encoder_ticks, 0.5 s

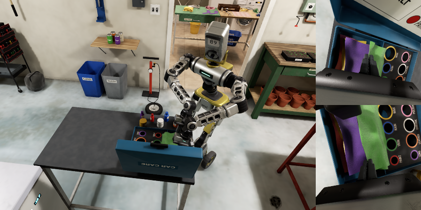R joints 92 -13 -101 61 -108 73 -146, 531 133 89, 44 2 -90, 63 -72 29, 2. L joints 103 30 -123 69 -87 50 85, 646 235 89, 44 2 -90, 63 -72 29, 2. Torso joints 379. Base. Camera 1213 630 1040, -54 -54 -65, -73 68 4
3097,1905,896,2742,820,2877,392,2,3226,2391,648,2829,1054,2622,3019,2,379,0,0,2048

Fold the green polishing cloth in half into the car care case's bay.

3069,1844,888,2691,829,2885,404,0,3229,2442,618,2877,1062,2606,2999,5,379,0,0,2048
